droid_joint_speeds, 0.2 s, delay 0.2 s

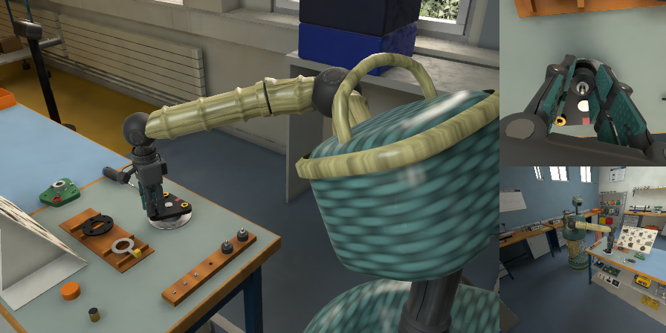R joints 120 44 54 89 -68 -77 -28, 824 -310 70, 0 0 -100, 90 -43 0, 27. Torso joints 510. Base. Camera 6 331 805, 51 -68 -53, -81 -58 -3

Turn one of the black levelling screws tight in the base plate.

[0.10, -0.08, -0.20, 0.00, 0.12, 0.10, 1.96, 1.00, 0.010, 0.000, 0.000, 0.00]
